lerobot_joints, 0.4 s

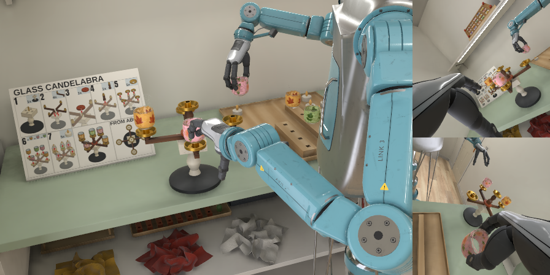R joints 6 58 11 91 91 -87 -63, 383 -447 218, -1 0 -100, 48 88 0, 50, tips 16 13 124, 24 79 125, 6 78 125. L joints 4 46 -24 134 45 -35 -2, 389 107 254, 38 -42 -83, -55 61 -56, 96, tips 15 12 123, 21 -106 124, 4 -106 125. Torso joints 418. Base. Camera 195 1049 763, 18 -88 -44, -98 -17 -8
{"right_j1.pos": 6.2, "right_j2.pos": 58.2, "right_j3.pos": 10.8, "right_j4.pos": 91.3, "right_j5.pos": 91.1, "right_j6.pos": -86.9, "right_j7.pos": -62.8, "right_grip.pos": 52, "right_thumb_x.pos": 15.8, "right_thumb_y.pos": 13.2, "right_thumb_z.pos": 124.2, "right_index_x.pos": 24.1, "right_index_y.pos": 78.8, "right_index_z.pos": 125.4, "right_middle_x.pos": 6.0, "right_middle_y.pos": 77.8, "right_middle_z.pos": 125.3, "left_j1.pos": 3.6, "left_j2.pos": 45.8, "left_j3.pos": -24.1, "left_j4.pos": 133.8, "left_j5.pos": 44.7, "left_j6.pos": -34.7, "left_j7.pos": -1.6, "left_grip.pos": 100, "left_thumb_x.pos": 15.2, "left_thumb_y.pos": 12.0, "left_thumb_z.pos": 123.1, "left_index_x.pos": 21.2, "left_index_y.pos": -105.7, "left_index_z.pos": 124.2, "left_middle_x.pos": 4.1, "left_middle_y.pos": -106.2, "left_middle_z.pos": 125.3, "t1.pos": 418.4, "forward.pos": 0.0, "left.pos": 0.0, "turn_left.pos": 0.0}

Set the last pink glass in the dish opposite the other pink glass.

{"right_j1.pos": 31.7, "right_j2.pos": 51.8, "right_j3.pos": -8.2, "right_j4.pos": 86.9, "right_j5.pos": 85.2, "right_j6.pos": -89.8, "right_j7.pos": -54.4, "right_grip.pos": 37, "right_thumb_x.pos": 15.4, "right_thumb_y.pos": 24.1, "right_thumb_z.pos": 123.3, "right_index_x.pos": 23.7, "right_index_y.pos": 74.0, "right_index_z.pos": 125.1, "right_middle_x.pos": 6.0, "right_middle_y.pos": 71.9, "right_middle_z.pos": 123.9, "left_j1.pos": 3.6, "left_j2.pos": 45.9, "left_j3.pos": -24.2, "left_j4.pos": 133.7, "left_j5.pos": 44.9, "left_j6.pos": -34.6, "left_j7.pos": -1.7, "left_grip.pos": 100, "left_thumb_x.pos": 15.1, "left_thumb_y.pos": 12.0, "left_thumb_z.pos": 123.1, "left_index_x.pos": 21.2, "left_index_y.pos": -105.7, "left_index_z.pos": 124.2, "left_middle_x.pos": 4.1, "left_middle_y.pos": -106.2, "left_middle_z.pos": 125.3, "t1.pos": 418.4, "forward.pos": -0.1, "left.pos": -0.1, "turn_left.pos": 0.0}
